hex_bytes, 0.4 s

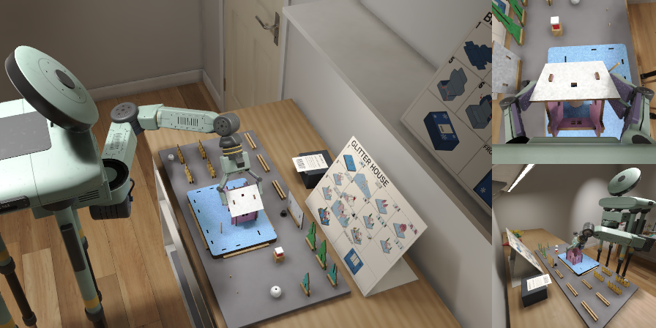R 13 1283 1245, 22 81 -54, -95 4 -32, 109. Base. Camera 1405, 1 67 74, 100 -2 0

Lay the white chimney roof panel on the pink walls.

80080080080080080002B800800800
